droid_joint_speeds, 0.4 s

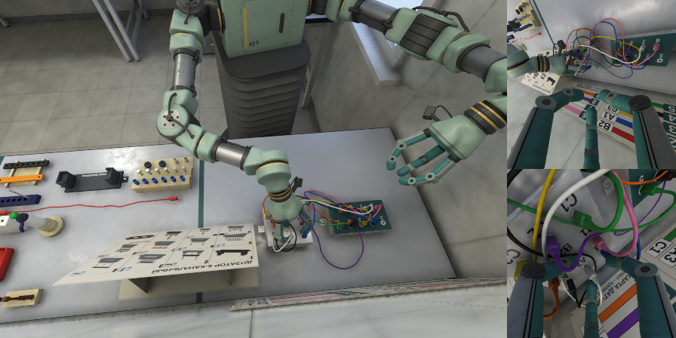R joints 74 23 -75 76 79 -81 64, 698 -96 101, 50 16 -85, 83 18 52, 48, tips 0 -33 146, 28 17 146, -26 15 146. L joints 96 22 -67 42 142 -110 -21, 677 137 319, 11 -60 -79, -14 78 -61, 27, tips 0 21 146, 19 -11 147, -19 -11 146. Torso joints 352. Base. Camera 802 -242 777, -44 12 -89, 28 96 0

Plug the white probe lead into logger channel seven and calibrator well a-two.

[0.04, -0.05, -0.08, 0.02, -0.06, -0.10, -0.09, 0.64, 0.000, 0.000, 0.000, 0.000, 0.000, 0.000, -0.004, 0.002, 0.001, 0.00, 0.00, 0.00, 0.00, 0.00, 0.00, 0.00, 0.81, 0.000, 0.000, 0.000, 0.000, 0.000, 0.000, 0.000, 0.000, 0.000, 0.000, 0.000, 0.000, 0.000]
